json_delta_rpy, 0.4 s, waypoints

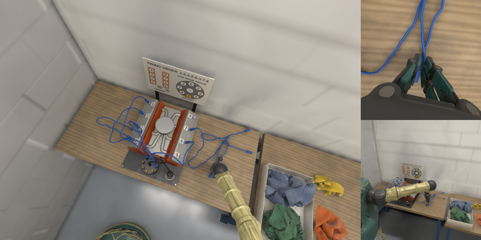R 730 -668 64, 19 -11 -97, -50 -87 0, 12. Base. Camera 527 -365 1303, 40 -3 -91, 7 -100 6

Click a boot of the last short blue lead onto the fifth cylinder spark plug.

{"arm": {"position": {"x": 6.1, "y": -6.5, "z": -33.7}, "rotation": {"roll": -4.2, "pitch": -8.2, "yaw": 0.2}}}
